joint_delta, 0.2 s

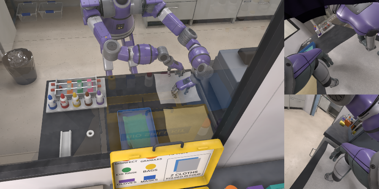R joints 105 -9 -92 75 72 -49 2, 426 271 29, 0 0 -100, 13 99 0, 50, tips 15 15 124, 24 80 126, 6 79 125, -10 40 66. L joints 93 37 -50 53 96 -91 -90, 581 251 28, 0 0 -100, 13 99 0, 50, tips 15 -14 124, 21 -79 125, 4 -79 126, -13 -80 121. Torso joints 340. Base. Camera 1454 -279 1169, -61 20 -76, 26 96 5

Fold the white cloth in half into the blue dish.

R498500499499499501499501t500500500i500500500m500500500r500500500 L499499500498499501498501t500500500i500500500m500500500r500500500 B500500500
